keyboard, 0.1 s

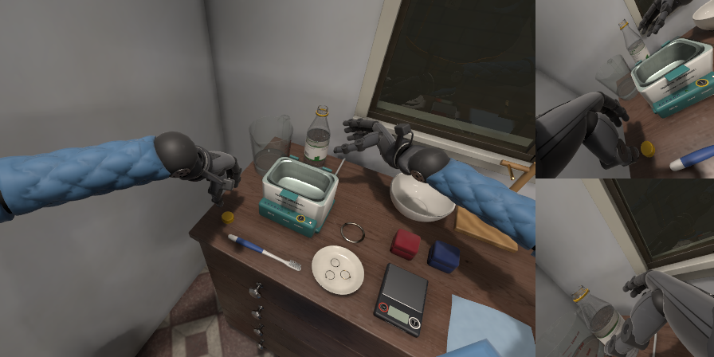R 199 439 571, -84 40 38, 41 1 91, 89, tips 17 -5 123, 29 101 124, 6 101 125, -17 96 121. L -98 477 420, 0 100 0, -34 0 -94, 48, tips 17 -15 123, 26 -79 125, 6 -79 125, -13 -40 63. Camera 1360, 0 72 69, 100 0 0

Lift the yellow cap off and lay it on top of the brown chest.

R> d11 r9 s5 z7 L> r6
